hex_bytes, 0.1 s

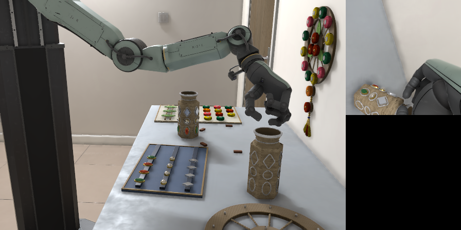R 243 260 807, -31 67 -67, 95 26 -18, 7, tips 22 38 129, 24 75 131, 8 52 89, -13 49 80. Camera 431, 0 29 96, 100 -1 0

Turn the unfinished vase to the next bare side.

7D27F57E77ED8D4868F11800800800800800800800800800800800800
